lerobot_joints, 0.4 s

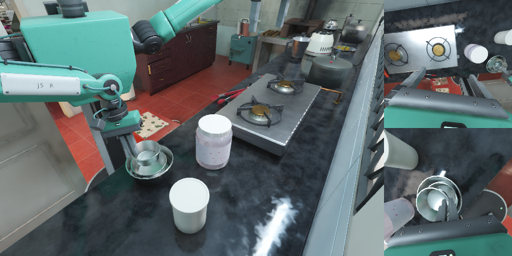R joints 107 20 -110 122 81 -68 134, 463 -5 970, 25 8 -97, -47 -86 -19, 5. L joints 151 58 -129 89 119 -106 25, 524 447 1284, 0 0 -100, 0 -100 0, 110. Torso joints 632. Camera 934 -97 1397, -66 44 -61, 56 83 -1
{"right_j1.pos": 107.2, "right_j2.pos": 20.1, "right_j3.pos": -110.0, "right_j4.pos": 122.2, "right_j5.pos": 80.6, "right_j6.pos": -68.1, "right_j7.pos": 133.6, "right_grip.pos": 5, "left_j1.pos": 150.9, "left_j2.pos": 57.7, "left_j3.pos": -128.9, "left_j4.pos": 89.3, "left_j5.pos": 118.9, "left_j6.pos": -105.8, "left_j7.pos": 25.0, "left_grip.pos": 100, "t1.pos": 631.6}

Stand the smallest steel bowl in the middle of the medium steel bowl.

{"right_j1.pos": 105.5, "right_j2.pos": 18.3, "right_j3.pos": -111.4, "right_j4.pos": 120.9, "right_j5.pos": 79.0, "right_j6.pos": -67.9, "right_j7.pos": 134.4, "right_grip.pos": 0, "left_j1.pos": 148.8, "left_j2.pos": 60.0, "left_j3.pos": -124.9, "left_j4.pos": 94.4, "left_j5.pos": 116.0, "left_j6.pos": -102.9, "left_j7.pos": 28.6, "left_grip.pos": 95, "t1.pos": 631.8}
